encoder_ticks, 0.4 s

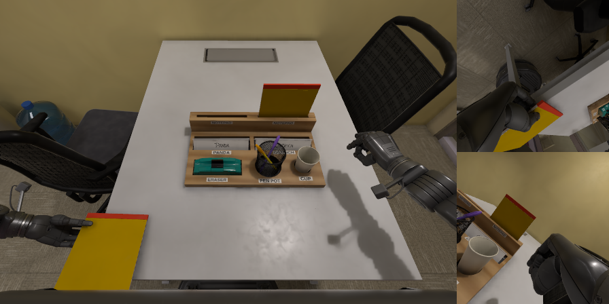R joints -20 64 -3 109 19 -5 40, 449 -373 132, 56 15 -82, 79 21 58, 0, tips 21 44 81, 17 48 124, 6 43 75, -10 40 67, -22 38 60. L joints 27 75 -80 66 157 -68 37, 252 409 17, 2 -100 0, -1 0 100, 0, tips 16 -39 123, 20 -54 125, 2 -52 124, -12 -51 121, -27 -51 109. Torso joints 327. Base. Head 0 54. Camera 71 1 658, 57 0 -82, 0 -100 0
1822,2771,2019,3288,2260,1987,2503,0,21,44,81,17,48,124,6,43,75,-10,40,67,-22,38,60,2353,2900,1136,2798,3833,1275,2473,0,16,-39,123,20,-54,125,2,-52,124,-12,-51,121,-27,-51,109,327,0,0,2048,2047,2667

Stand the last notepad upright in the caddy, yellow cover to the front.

1822,2771,2019,3288,2260,1987,2503,0,22,44,81,17,48,125,6,43,74,-10,40,67,-22,38,60,2385,2987,1165,2987,3791,1336,2535,0,21,-78,99,20,-31,113,5,-40,118,-11,-46,119,-27,-51,108,327,0,0,2048,2047,2667
